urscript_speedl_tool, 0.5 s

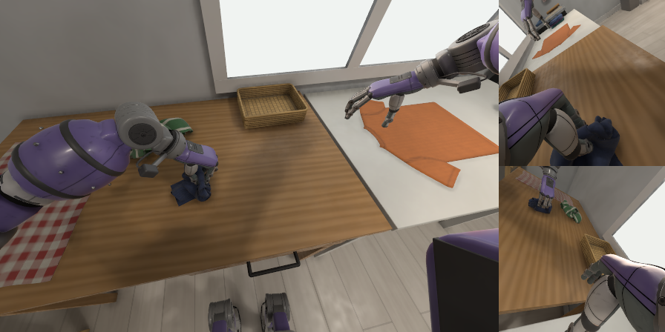R 360 327 417, 0 100 0, -91 0 42, 90, tips 15 -6 124, 21 100 125, 4 99 125, -12 100 121. L -130 412 252, -15 99 -5, -92 -16 -35, 8, tips 15 -26 125, 21 -49 125, 4 -49 125, -13 -48 122. Base. Head -6 54. Camera 1259, 0 81 59, 100 0 0

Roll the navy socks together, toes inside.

speedl(in_tool([0.000, 0.000, 0.000, 0.00, 0.00, 0.00]), a=5) # right
rq_move(14) # right
set_thumb([0.000, 0.000, 0.000]) # right
set_index([0.000, 0.000, 0.000]) # right
set_middle([0.000, 0.000, 0.000]) # right
set_ring([0.000, 0.000, 0.000]) # right
speedl(in_tool([0.003, 0.102, -0.005, 0.94, 0.00, 0.01]), a=5) # left
rq_move(254) # left
set_thumb([0.000, -0.003, -0.001]) # left
set_index([0.000, 0.000, 0.000]) # left
set_middle([0.000, 0.003, -0.001]) # left
set_ring([0.000, 0.000, 0.000]) # left
set_base([0.000, 0.000, 0.000])
set_head([0.00, 0.00])
